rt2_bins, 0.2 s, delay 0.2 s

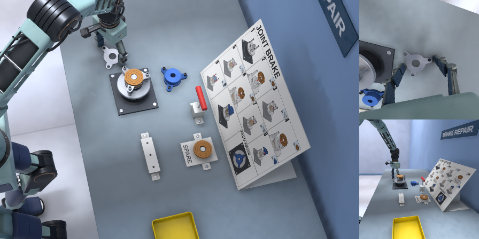R 444 325 837, 0 1 -100, -51 86 1, 92. Base. Camera 278 -641 2384, 19 39 -90, 96 -25 9

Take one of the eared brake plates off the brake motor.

0 128 128 138 128 128 127 85 128 128 128
